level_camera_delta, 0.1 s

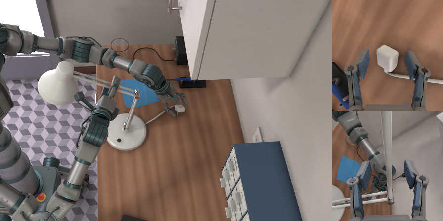R -110 1134 819, 15 16 98, 53 -84 6, 58. L 154 1422 927, 57 81 -15, -71 39 -59, 62. Base. Camera 1463, 6 84 54, 100 -7 0

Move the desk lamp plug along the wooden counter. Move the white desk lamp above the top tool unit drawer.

R501500505500500500500 L503506499500500499500
